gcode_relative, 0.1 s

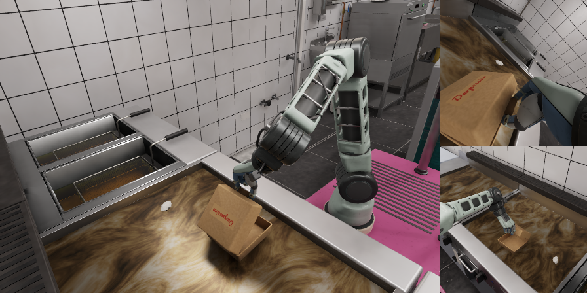R 769 -129 136, 1 0 -100, 5 -100 0, 14, tips 13 20 105, 13 57 105, 5 36 60, -8 34 54, -18 33 48. Camera 1174 307 617, -53 -69 -49, -77 63 -6

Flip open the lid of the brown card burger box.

G91 G1 X0.0 Y0.0 Z0.0 A0.0 B0.0 C0.0 S17.9
M100 (thumb) 0.0 -2.0 -0.2
M100 (index) 0.0 2.0 0.0
